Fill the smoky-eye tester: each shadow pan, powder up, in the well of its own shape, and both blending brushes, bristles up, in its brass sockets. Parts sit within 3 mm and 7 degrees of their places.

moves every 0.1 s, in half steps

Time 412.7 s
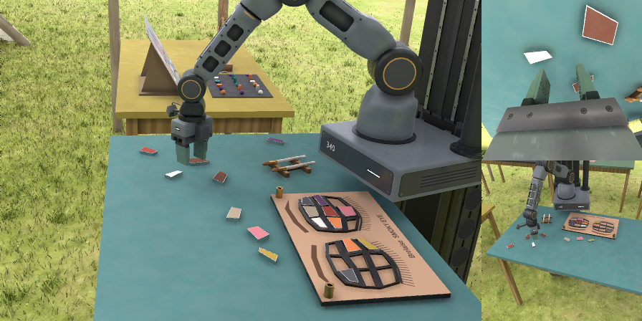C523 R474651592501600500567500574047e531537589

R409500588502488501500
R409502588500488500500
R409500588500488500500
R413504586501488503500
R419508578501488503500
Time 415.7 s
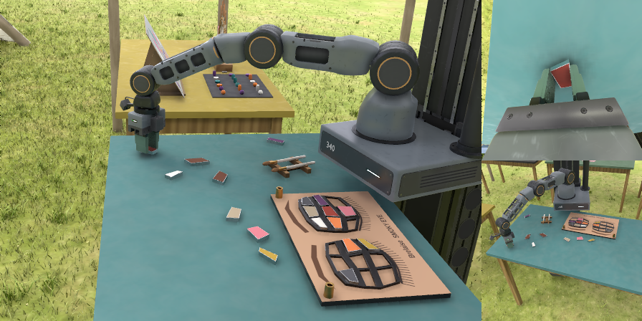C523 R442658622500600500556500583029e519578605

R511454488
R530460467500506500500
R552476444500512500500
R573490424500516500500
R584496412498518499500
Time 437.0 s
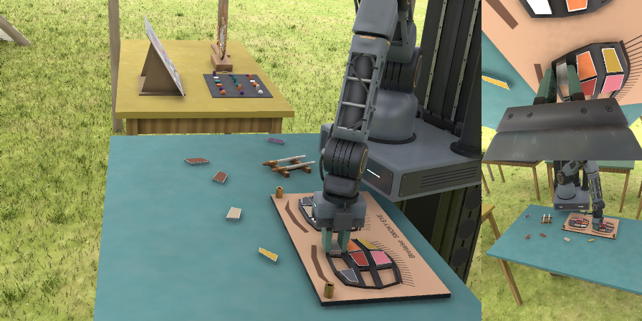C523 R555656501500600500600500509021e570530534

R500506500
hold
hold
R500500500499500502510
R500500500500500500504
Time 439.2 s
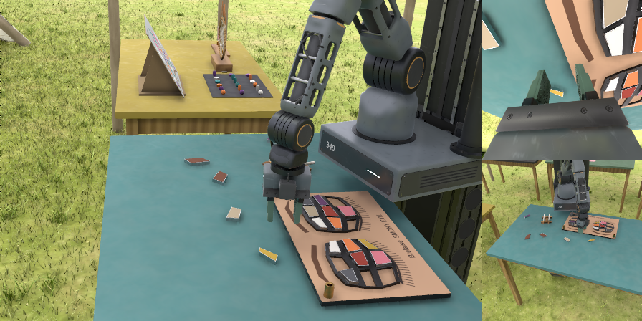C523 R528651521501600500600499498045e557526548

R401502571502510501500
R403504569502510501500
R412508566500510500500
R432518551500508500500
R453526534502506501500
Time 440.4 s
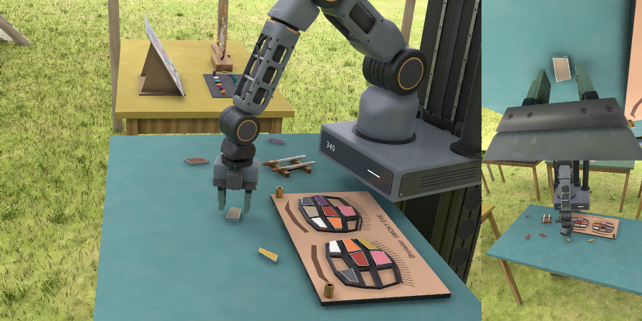C523 R504656538500600500599500489045e542533558

R500506500
R500512500
R500516500
R498516499499500502460
R500512500500500500460
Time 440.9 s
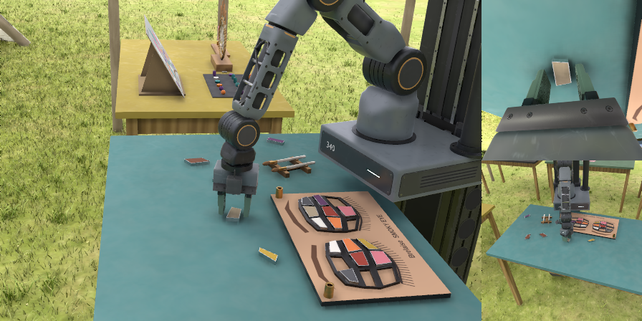C523 R504659538500600500599500489045e540535558

R500508500500500500460
hold
R500500500500500500465
hold
hold
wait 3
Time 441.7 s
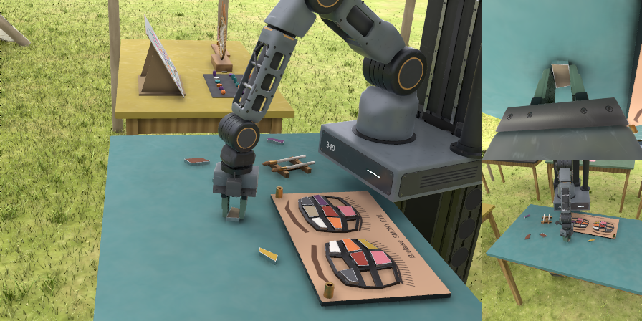C523 R504660538500600500599500489027e540536557

R500492500
R500482500
R505466496
R513456487500498500500
R534462467500492500500
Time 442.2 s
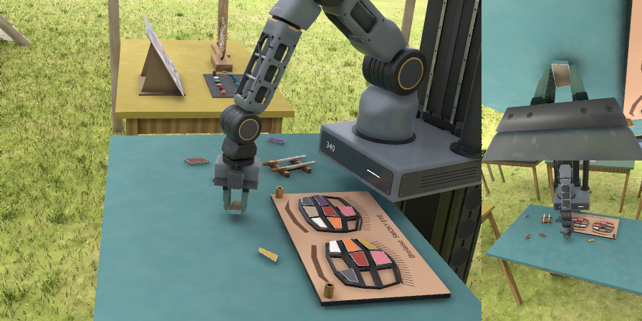C523 R505654537500600500599500489027e543531558

R557478447500488500500
R578492427500484500500
R589498415500484500500
R595498409498482499500
R597500406498482499500
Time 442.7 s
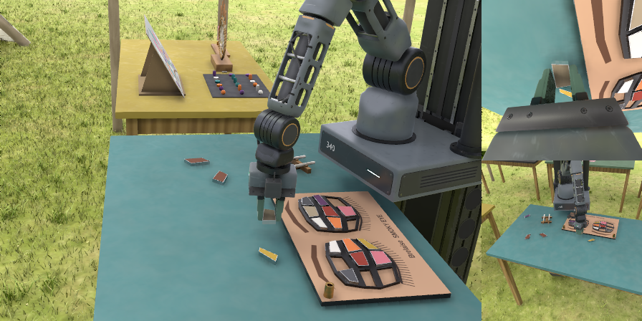C523 R525651518499600501600501503027e555528548

R596500411499482497500
R596502411499480497500
R595502409498480499500
R589502415500482500500
R573508431500486500500
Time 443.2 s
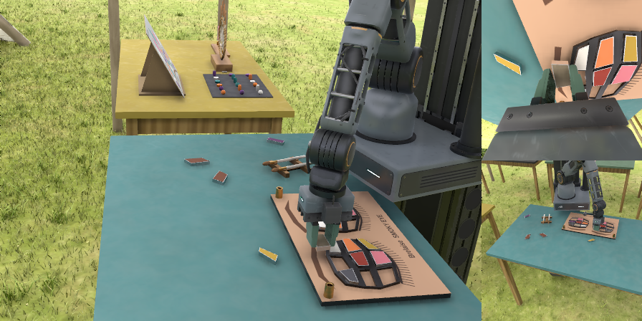C523 R550651495500600501598500520027e569529535

R550514451498490499500
R526514472
R509508490
R501504498
hold
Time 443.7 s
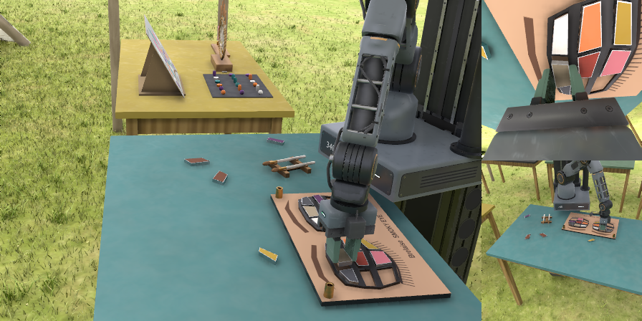C523 R557654489500600500597500524027e573532531

hold
hold
R500504500
R500508500
R500512500
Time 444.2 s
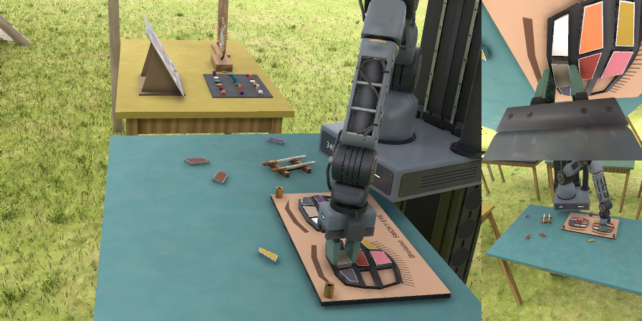C523 R557655489500600500597500524027e573533531

R500512500
R500510500
R500506500
hold
hold
hold
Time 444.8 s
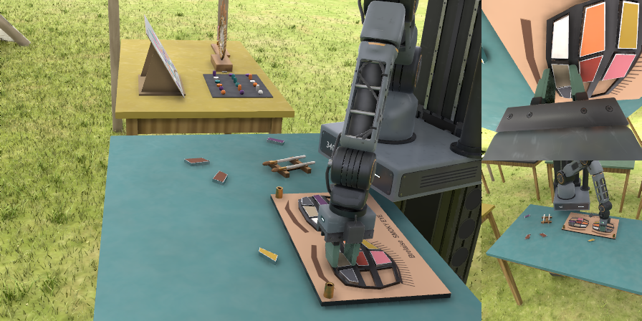C523 R557656489500600500597500524027e572534530

R500506500502500501510
R499506502502500501505
R500502500
hold
hold
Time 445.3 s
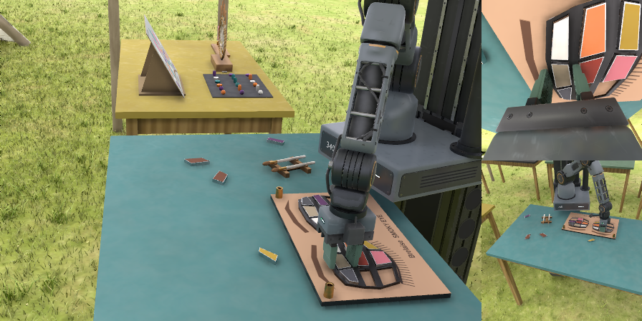C523 R557657489500600500597500524037e572535529

hold
hold
hold
R499496502
R499488502
R494478501500498500500
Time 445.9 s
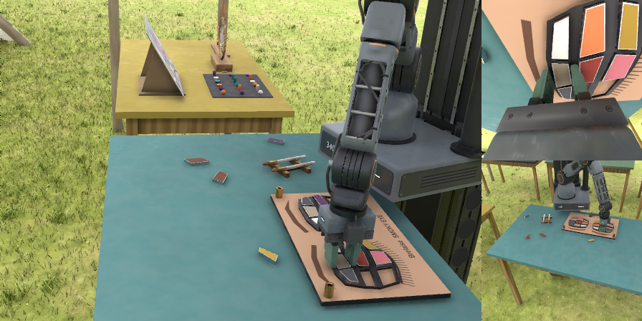C523 R557656489500600501597500524032e573534530

R488472504500494500504
R467476509500482500500
R444484515500466500500
R414494520500452500500
R394500525500442500500
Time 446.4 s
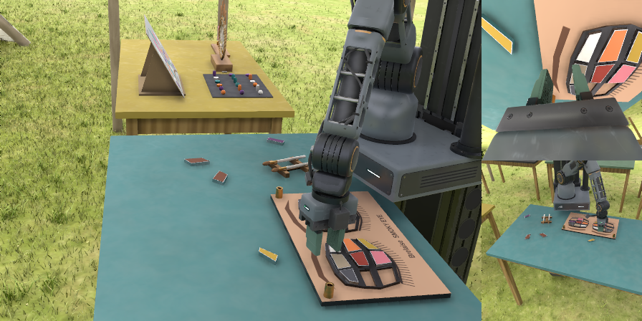C523 R545651492500600500589500545036e567531535

R389504529500438500500
R397508527500442500500
R421518521502454501500
R445524514502468501500
R474522507500484500500
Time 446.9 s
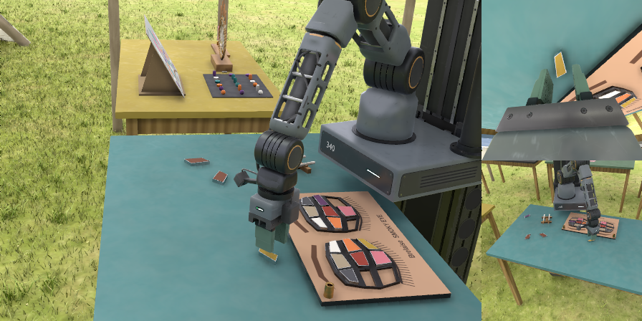C523 R522655497500600501561499579036e554537538

R492514502
hold
R500502500
hold
hold
R500508500
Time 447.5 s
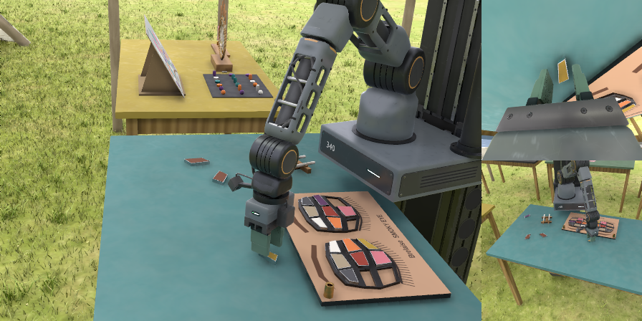C523 R521657498501600500559500581036e553539537

R500514500
R500516500
R500514500499500502464
R500512500
R500508500
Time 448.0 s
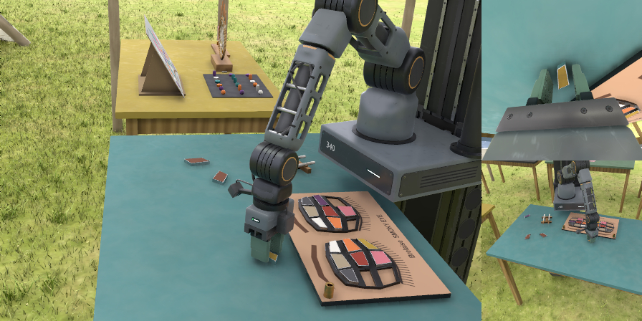C523 R521660498500600500559500581036e552541536

hold
hold
R500500500
hold
hold
R500490500
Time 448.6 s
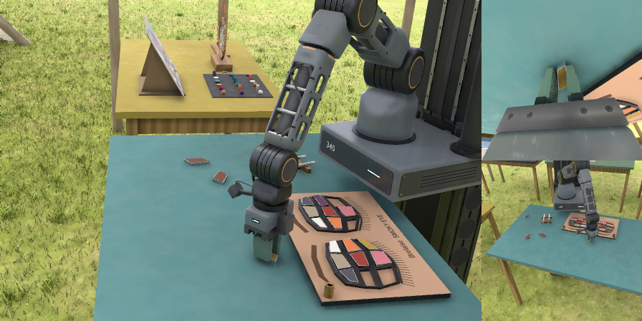C523 R521661498500600500559500581018e552541536

R500480500
R500466500
R500460500
R500462500
R500472500
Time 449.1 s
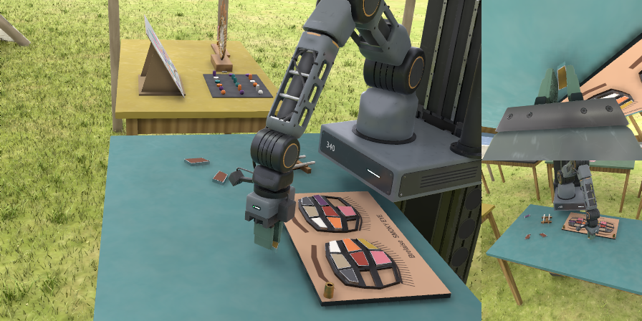C523 R521653498500600500559500581018e555536539

R499486502
hold
R500500500
hold
hold
hold
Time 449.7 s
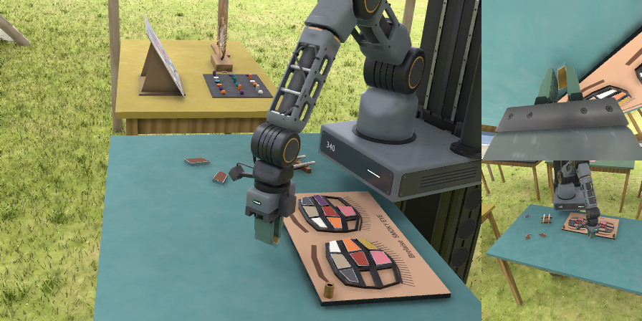C523 R521651498500600500559500581018e555535539

R499500502 B496500501
B485500502
B470500503
B456500503
B447500504
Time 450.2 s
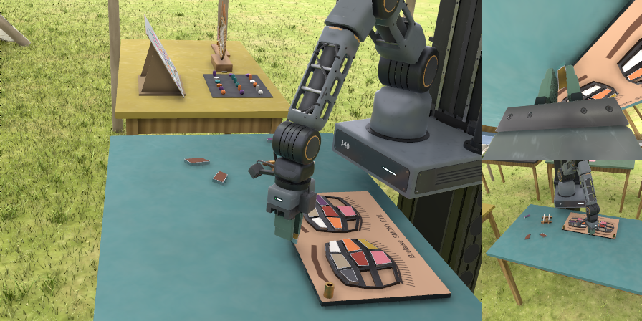C523 R534651503500600500559500581018e565535544

B442500504
B443500504
B450500504
B462500504
B477500502
